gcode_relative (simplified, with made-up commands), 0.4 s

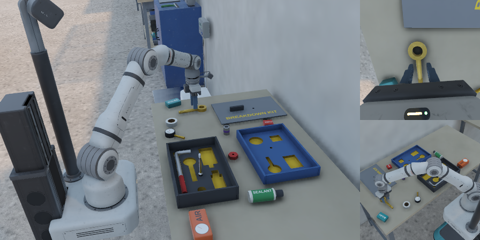R 488 498 39, 0 -1 -100, 10 -99 1, 34. Base. Camera 255 -990 813, 9 86 -49, 99 -14 -7

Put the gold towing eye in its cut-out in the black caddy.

G91 G1 X0.6 Y2.0 Z-1.5
